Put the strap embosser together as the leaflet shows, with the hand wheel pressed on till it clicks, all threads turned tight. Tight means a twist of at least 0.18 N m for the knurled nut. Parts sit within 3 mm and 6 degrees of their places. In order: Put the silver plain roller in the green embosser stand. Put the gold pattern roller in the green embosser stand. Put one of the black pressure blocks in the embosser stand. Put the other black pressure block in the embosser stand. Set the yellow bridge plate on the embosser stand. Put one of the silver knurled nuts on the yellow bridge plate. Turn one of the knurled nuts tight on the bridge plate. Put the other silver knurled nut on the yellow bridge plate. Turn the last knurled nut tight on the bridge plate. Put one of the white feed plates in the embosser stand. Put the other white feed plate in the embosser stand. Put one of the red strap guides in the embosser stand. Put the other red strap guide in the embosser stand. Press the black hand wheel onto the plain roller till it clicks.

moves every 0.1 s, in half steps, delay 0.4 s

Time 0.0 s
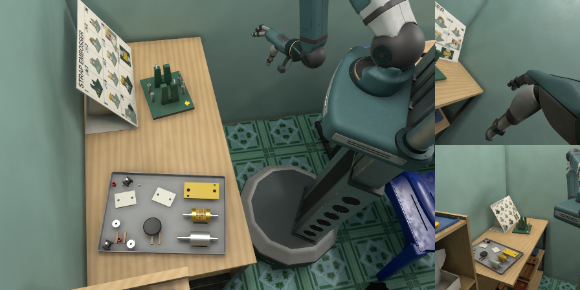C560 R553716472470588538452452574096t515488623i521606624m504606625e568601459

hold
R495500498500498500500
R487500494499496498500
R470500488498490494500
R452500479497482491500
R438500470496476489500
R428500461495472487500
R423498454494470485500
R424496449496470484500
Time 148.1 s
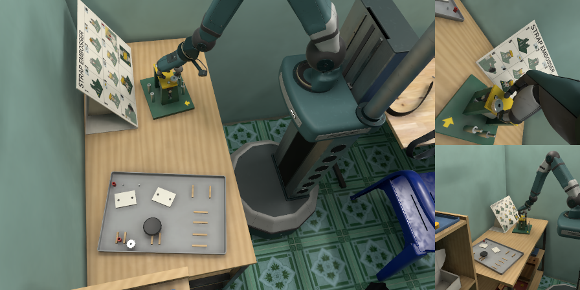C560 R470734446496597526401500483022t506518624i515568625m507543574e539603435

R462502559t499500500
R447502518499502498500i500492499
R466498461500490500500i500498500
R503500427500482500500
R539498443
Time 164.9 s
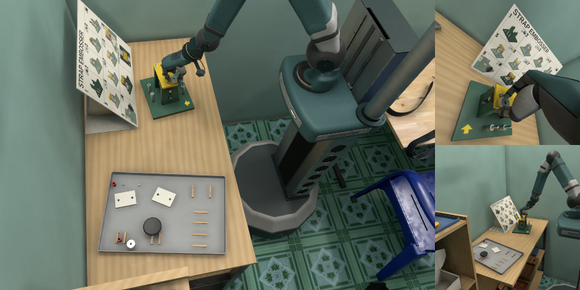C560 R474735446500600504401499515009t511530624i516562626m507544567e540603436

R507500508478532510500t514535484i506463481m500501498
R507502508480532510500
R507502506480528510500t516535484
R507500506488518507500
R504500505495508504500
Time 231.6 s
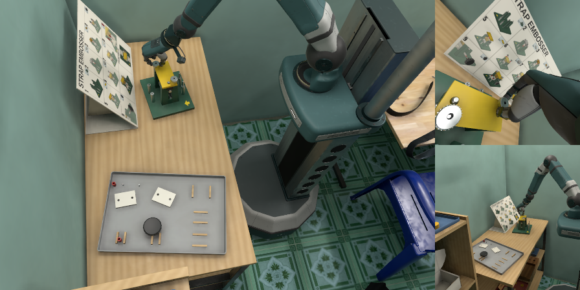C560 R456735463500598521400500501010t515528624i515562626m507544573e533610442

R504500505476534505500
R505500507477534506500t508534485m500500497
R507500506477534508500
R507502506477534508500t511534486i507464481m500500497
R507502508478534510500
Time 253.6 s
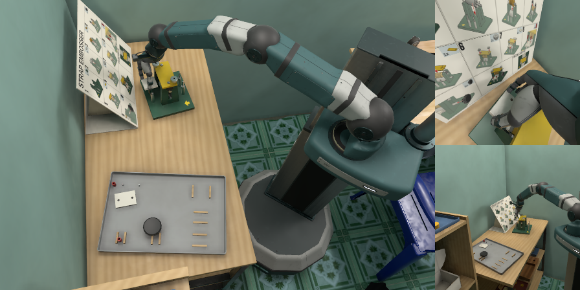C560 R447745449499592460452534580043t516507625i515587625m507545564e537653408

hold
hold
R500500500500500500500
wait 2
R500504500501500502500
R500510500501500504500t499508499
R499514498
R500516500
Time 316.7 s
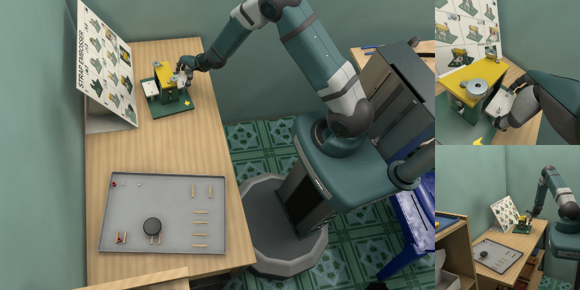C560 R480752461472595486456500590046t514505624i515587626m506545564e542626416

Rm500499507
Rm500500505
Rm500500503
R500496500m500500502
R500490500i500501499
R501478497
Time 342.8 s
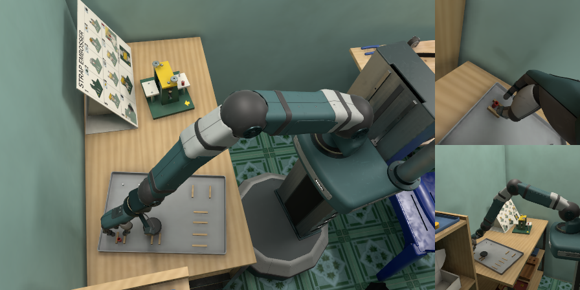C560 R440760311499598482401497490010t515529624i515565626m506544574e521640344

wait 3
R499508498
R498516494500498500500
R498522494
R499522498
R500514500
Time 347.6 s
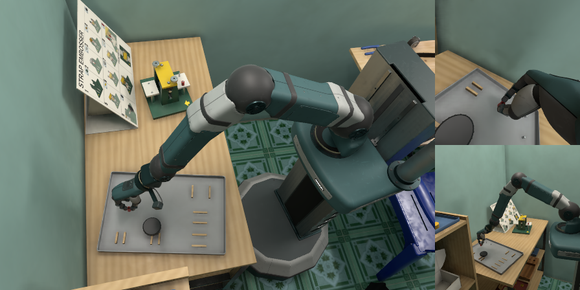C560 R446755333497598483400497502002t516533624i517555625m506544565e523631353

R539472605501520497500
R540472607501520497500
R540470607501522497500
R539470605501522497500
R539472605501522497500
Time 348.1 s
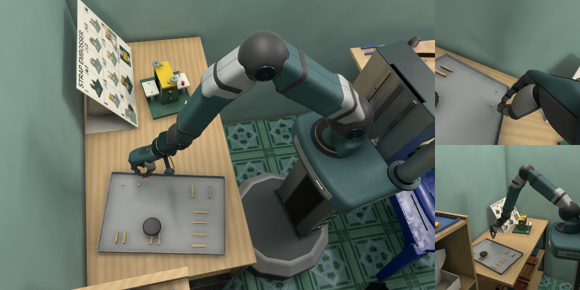C560 R456748360495599484402499519001t516533624i517555625m506544565e528621366

R540472607501522497500
R541470606501524497500
R541470606501524497500
R540472607502524499500
R541472606501524497500
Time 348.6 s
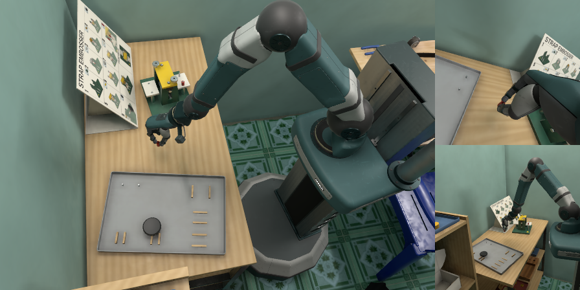C560 R466740386494599485407500538001t516533624i517555625m506544565e536612378

R541470606501524497500
R541470606501524497500
R540472607501524497500
R531480608499522498500
R521492608500522500500
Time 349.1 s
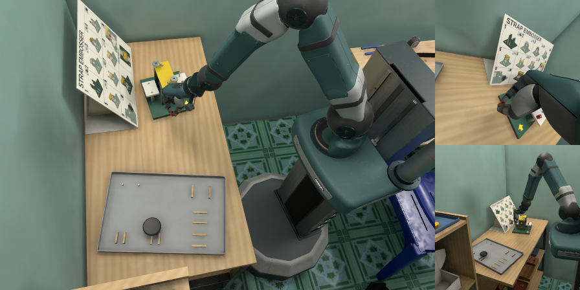C560 R476733413492599486418501557001t516533624i517555625m506544565e546606388

R503512607501518497500
R489526609501514497500
R478534608501514497500
R476536603500512500500
R480538584500510500500
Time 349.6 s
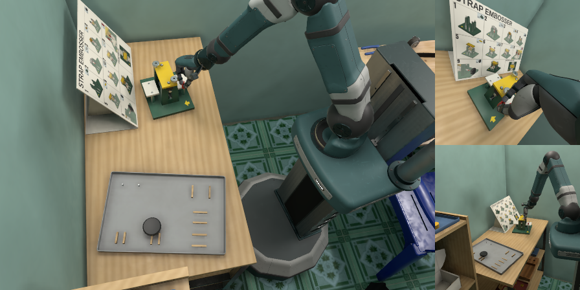C560 R483728439490599488431502573001t516533624i517555625m506544565e553604397

R486538565503506501500
R493530539503504501500
R497520516
hold
hold
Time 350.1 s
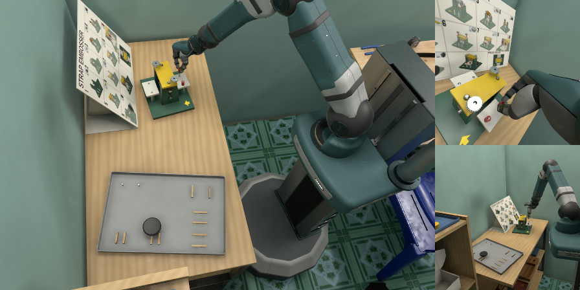C560 R478737463491599488439504579001t516533624i517555625m506544565e547616411

hold
hold
R500500500
hold
hold
R502506499
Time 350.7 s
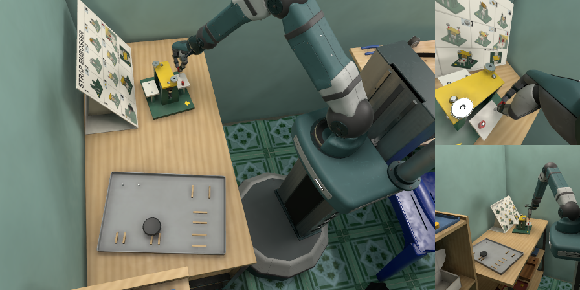C560 R477741467490599489440503580001t516533624i517555625m506544565e545621414

R502512499
R502516499
R499518498
R499522498
R500524500
R500520500
R500514500
hold
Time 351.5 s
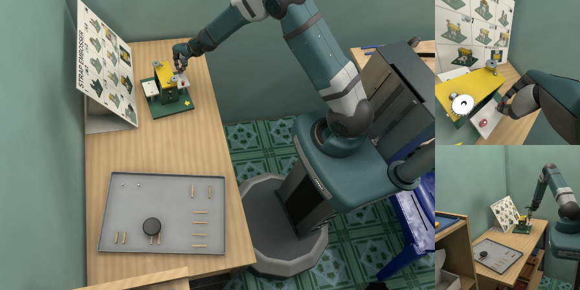C560 R477744467490599489440503580001t516533624i517555625m506544565e544623415

hold
hold
hold
hold
hold
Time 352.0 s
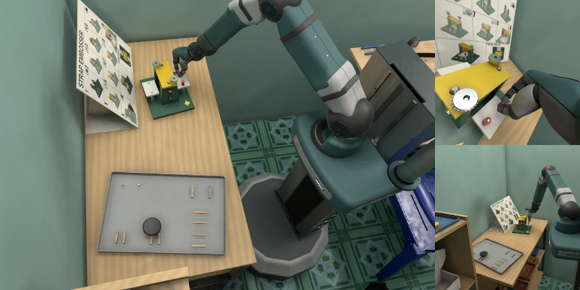C560 R477748467490599489440503580001t516533624i517555625m506544565e542625417

Rt500503499i500497499
Rt500499500i500499500
Rt500498500i500502500
Rt500496500i500504500
Rt500495500i499509500m500500502
Rm500501504
Rt500499500m500500504
Rt500501500i499502500m500500504
hold
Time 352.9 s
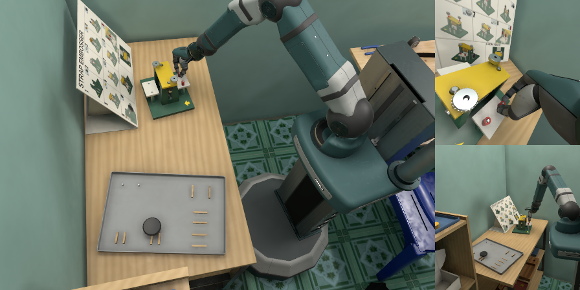C560 R477748467490599489440503580005t515531624i517557625m506544565e543625416

Rm500500502
Rm500500502
Rm500500502
Rm500500502
R500496500m500500502
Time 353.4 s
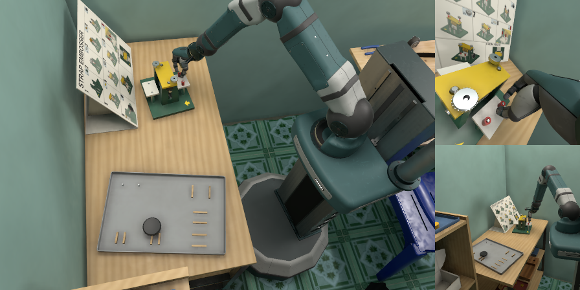C560 R477748467490599489440503580011t515528624i515565625m506544570e543625417

R500486500
R501470491502496499500
R502452476504492499500m500500501
R504440454507484495500t500488500i500512500
R503434433511474494500t500477500i500524500
R504440418512470493500t500478500
R503452411513468495500
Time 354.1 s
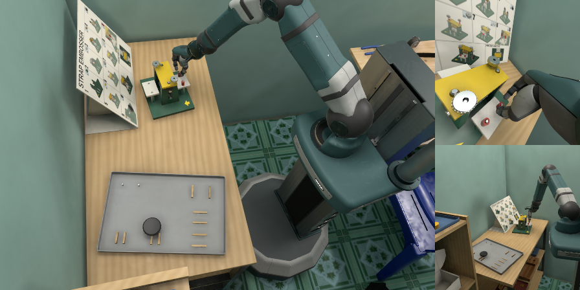C560 R477745466490599489439503579011t515528624i515565625m506544573e543623415

R503472411513466495500
R503494411514466493500
R503510411513466495500
R503516411513466495500
R504516413513466495500
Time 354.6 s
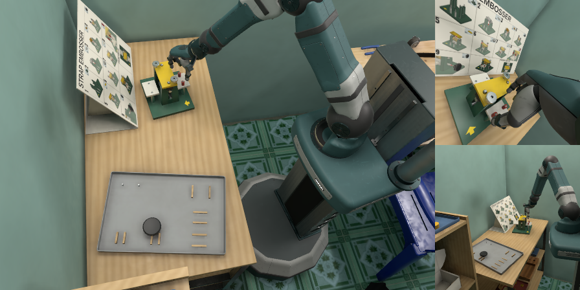C560 R479730450495600498423498564044t515506625i515588626m506544574e550609403

R503514416514466497500
R503516416514466497500
R505516415514466497500
R506516417514466497500
R504514419515466499500
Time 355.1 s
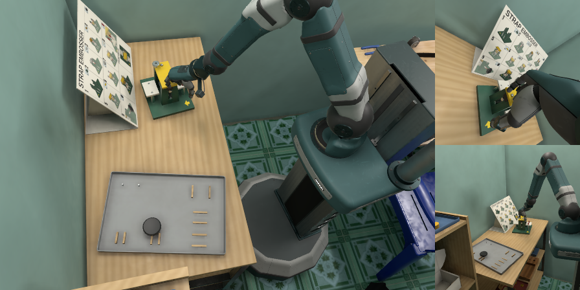C560 R481731428499599510407495537047t515504625i515589625m506544574e550605394

R504516419515466499500
R506516419513466500500
R507516421513466500500
R505514421513466501500
R505514421513466501500
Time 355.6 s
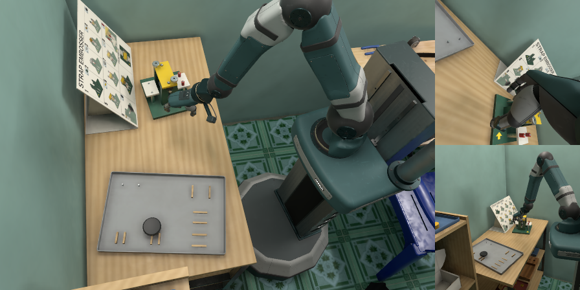C560 R482735408496597523400494506047t515504625i515589625m506544574e547604386

R506514423513466501500
R508516423513466501500
R508516423513466501500
R506516425514466503500
R506516430512468504500
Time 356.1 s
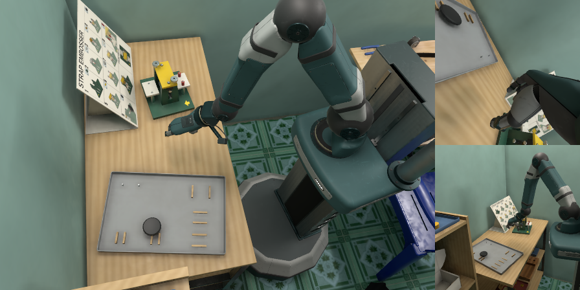C560 R483739389487593533403495475047t515504625i515589625m506544574e543606378

R508514440510474503500
R506510457507482502500
R503506473504490500500
hold
R500500496500498500500
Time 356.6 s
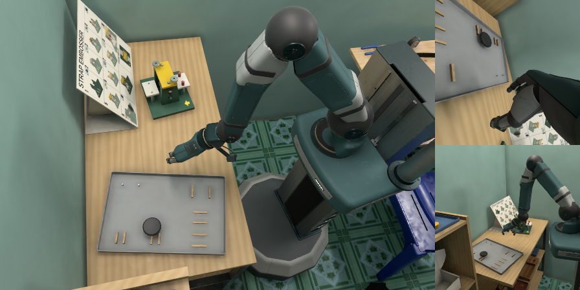C560 R484743371474588539415498447047t515504625i515589625m506544574e539609369

hold
hold
hold
hold
B500500503
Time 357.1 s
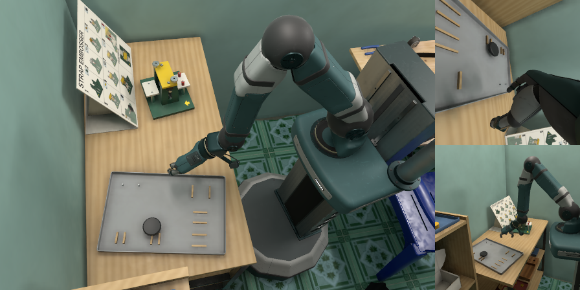C560 R485744365469586540421500439047t515504625i515589625m506544574e537610365

B499500509
B499500517
B498500525
B498500532
R499500498 B497500539
B496500545
B496500551
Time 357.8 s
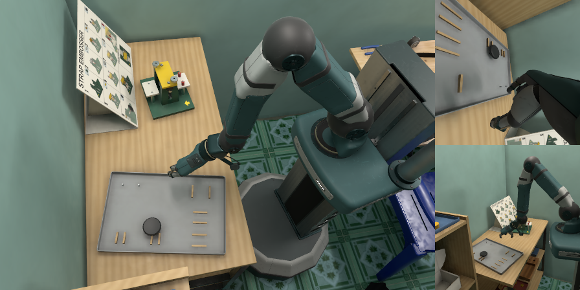C560 R486744362469587539422500437047t515504625i515589625m506544574e538610364

B496500556
B495500562
B495500567
R502500499 B495500572
B494500575
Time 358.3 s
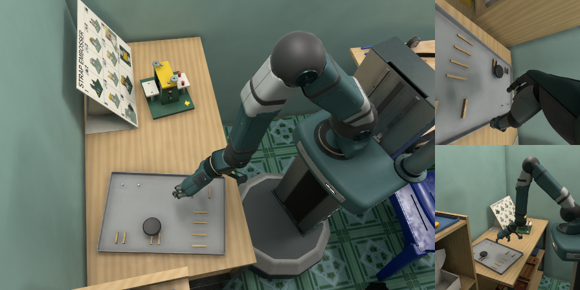C560 R490744344463587534432500427047t515504625i515589625m506544574e542610354

B493500579
B493500582
R502498499 B494499585
B494499587
B493499588
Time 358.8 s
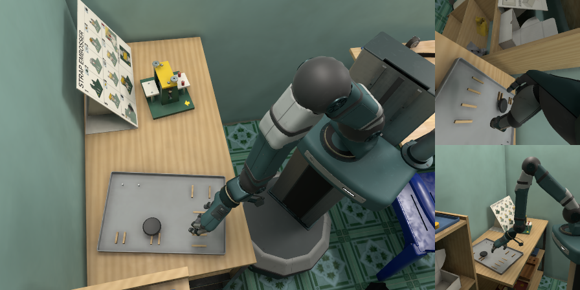C560 R503744317456587524452500412047t515504625i515589625m506544574e551610339

B493499588
B493499589
B493499588
B493499586
B494499584
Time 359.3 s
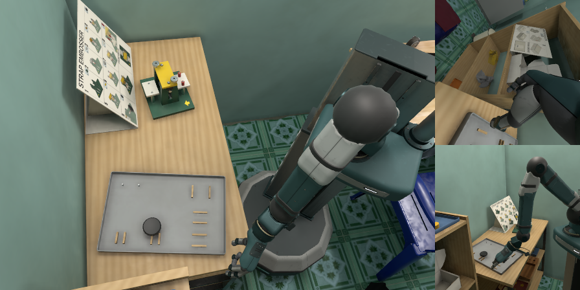C560 R529744289451587509481500402047t515504625i515589625m506544574e568610325

B494499582
B494499579
R500500500 B494499575
B495499571
B495499567
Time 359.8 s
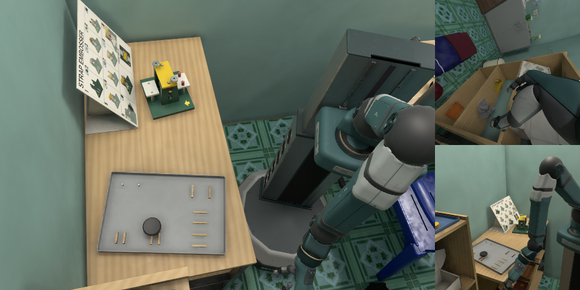C560 R563744270450587494513500401047t515504625i515589625m506544574e589610316

B495499562
R500500500 B496500556
B496500550
B497500545
R498500501 B497500539
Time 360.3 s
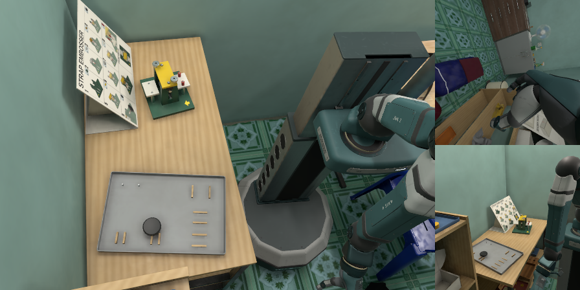C560 R595744263454587481539500408047t515504625i515589625m506544574e608610314

B498500531
B498500524
B499500517
B499500510
B498500504
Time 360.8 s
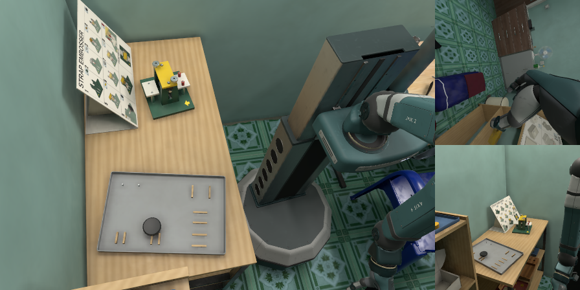C560 R617744263458587473554500416047t515504625i515589625m506544574e620610315

B489500499
R498500501 B476500496
B461500493
B450500491
B442500490
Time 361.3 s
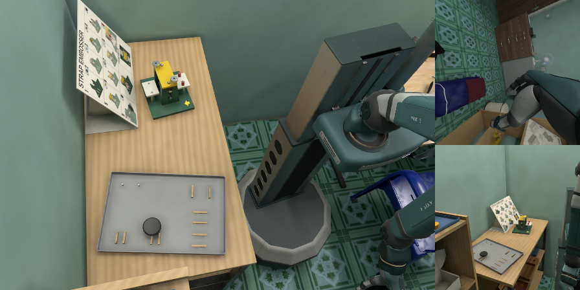C560 R623744264460587470559500419047t515504625i515589625m506544574e624610316

B438501489
B438501489
B442501492
B450500495
B460500495
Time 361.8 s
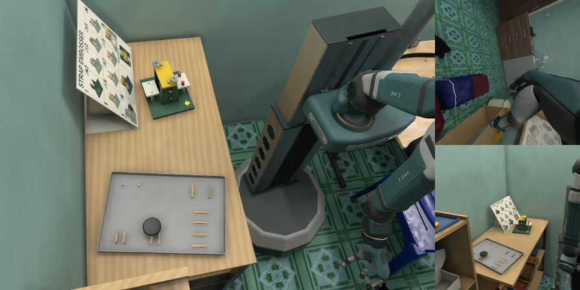C560 R614744283459587471557500418047t515504625i515589625m506544574e615610336

B474500496
B488500497
B498500495
B501500488
B501500477
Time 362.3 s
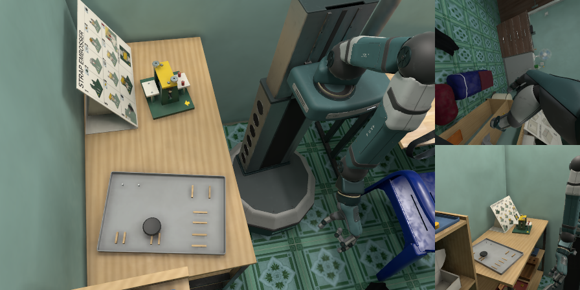C560 R601744310458586472555500417047t515504625i515589625m506544574e604610362

B500500466
B500500455
R497500499 B500500446
B499500436
B499500431
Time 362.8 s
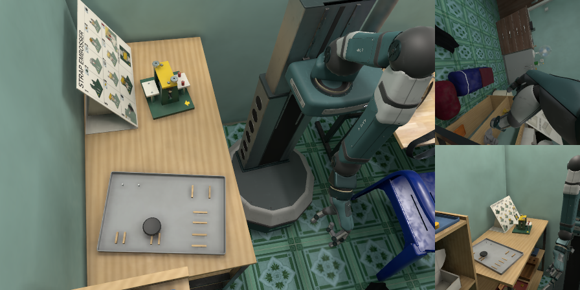C560 R595744312457586474552500414047t515504625i515589625m506544574e600610364

B500500426
R500500500500500500500 B501500422
B500500419
R498500501 B500500417
B500500416
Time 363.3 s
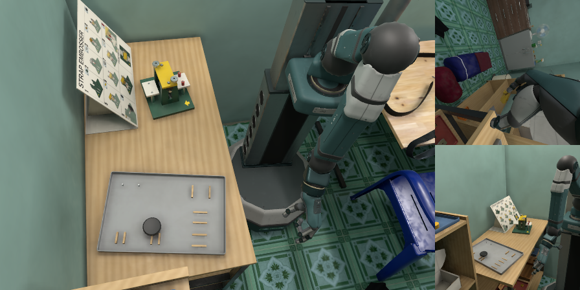C560 R569744316453586483533500406047t515504625i515589625m506544574e586610366

B500500417
B500500420
B500500423
B500500429
B500500435
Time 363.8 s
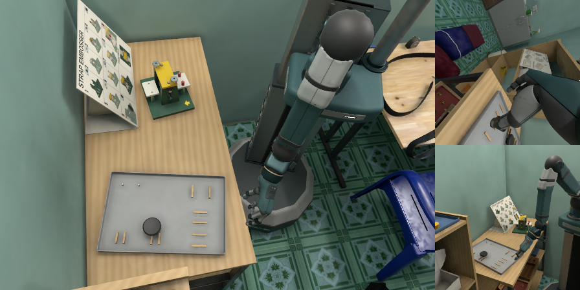C560 R535744330450586498504500400047t515504625i515589625m506544574e565610373

B500500442
R500500500 B500500450
B500500460
R502500499 B500500470
B500500480
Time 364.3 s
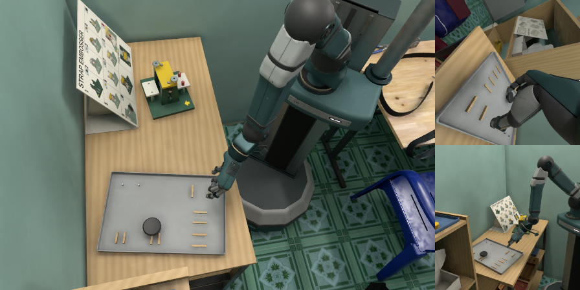C560 R509744350451586511477500403047t515504625i515589625m506544574e549610384

hold
hold
hold
R494502489501498502500 B500500500
R482508475502494506500
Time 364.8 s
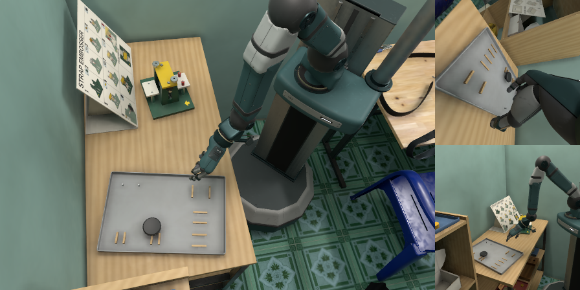C560 R498744363453587518465500407047t515504625i515589625m506544574e542610391

R467514452502488510500
R456520433503484514500
R447522421504480516500
R445524416502480518500
R445524414503480520500
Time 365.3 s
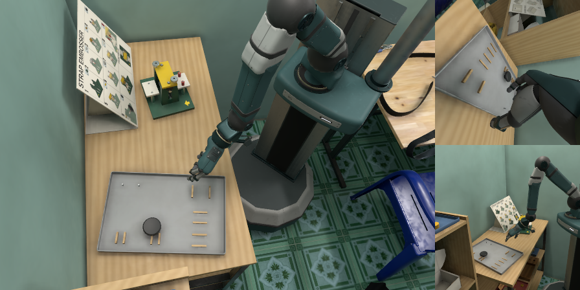C560 R496745361451586517466500406047t515504625i515589625m506544574e541611390

R444524412503482520500
R444524412503482520500
R445526414501484521500
R452528422501486519500
R461530435501488515500
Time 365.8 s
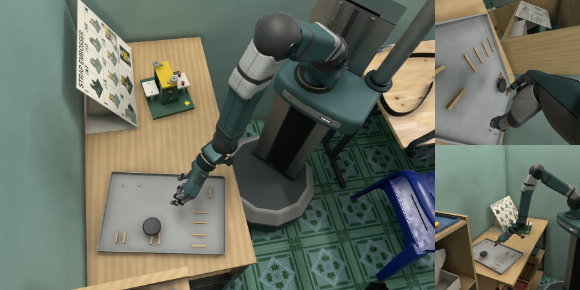C560 R482750342437577511482499402047t515504625i515589625m506544574e536623381

R476524458502492510500
R488518479
R497510491
hold
hold
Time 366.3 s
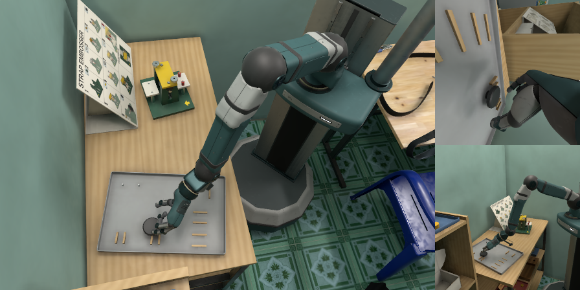C560 R468757321425566504495500400047t515504625i515589625m506544574e532639372

hold
hold
hold
hold
R498510501
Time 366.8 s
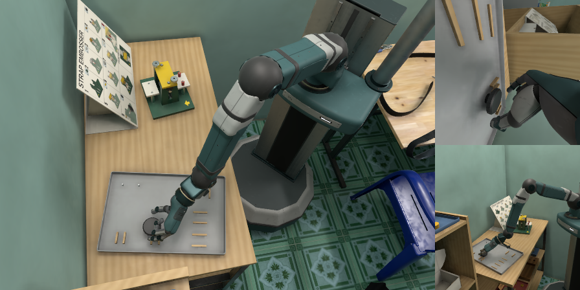C560 R466760318424564502497500400047t515504625i515589625m506544574e531642371

R499520503
R499526503
R498522501
R500514500498500501500
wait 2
Rt500504500i500495500
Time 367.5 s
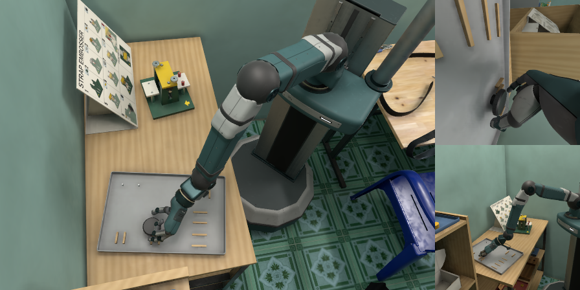C560 R466764319424564503497500400047t515504625i515589625m506544574e530645370

hold
Rt500504500i500495500
Rt500504500i500495500
Ri500495500
Rt500503500i500495500
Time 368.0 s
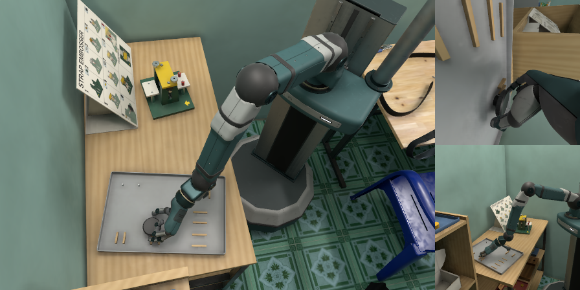C560 R466765319423564502497500400044t515506625i515586625m506544574e530647370

Rt500504500i499500500
Rt500506500i500494500m500500499
Rt500513499i501486498m500500497
Rt501519498i503479497
Rm500500497
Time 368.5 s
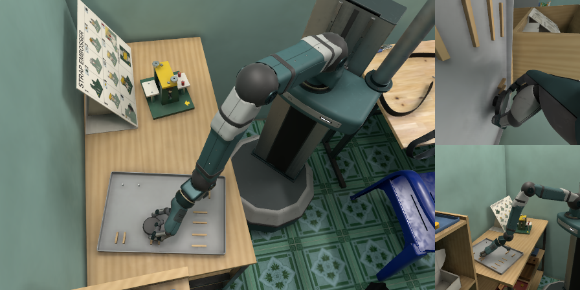C560 R466765319423564502497500400037t515510625i515580625m506544574e530647370

Rt501521497i502479496m500500497
Rm500500497
Rm500500497
hold
Rm500500497
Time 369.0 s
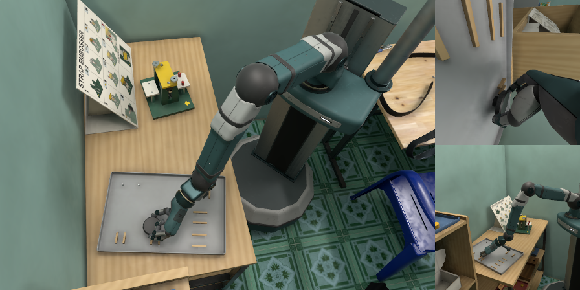C560 R466765319423564502497500400035t515512625i516578625m506544571e530647370

R500492500
R498484501
R500476504497502499500m500500497
R500472511494506496500
R499472522488512490500
R501478532482518485500
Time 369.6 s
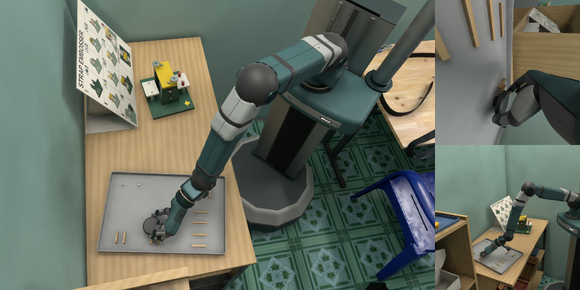C560 R466764319423564502497500400034t515512625i515578625m506544566e530647370

R501484538477522485500
R500488540477524483500
R499488539477524483500
R500490540475524484500
R500492540475524486500
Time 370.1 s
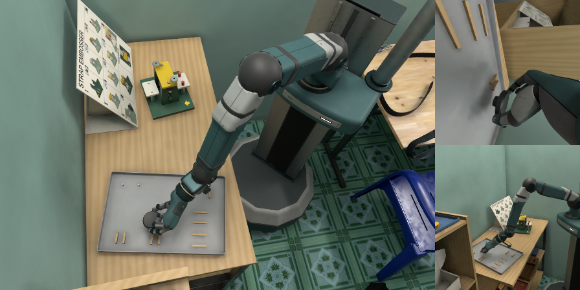C560 R466758323428569503488492401034t515512625i515578625m506544563e531640373

R500494540475524486500
R501496542475524486500
R501498542475524486500
R501498542475524486500
R500498540475524486500
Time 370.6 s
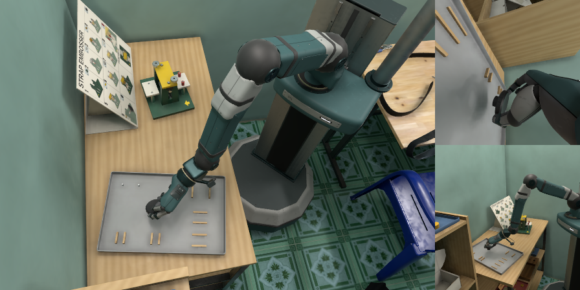C560 R467756333439580500465474410034t515512625i515578625m506544563e529636378

R501500542475524486500
R500500540474522488500
R501500542474522488500
R501500542474524486500
R501498542474524486500
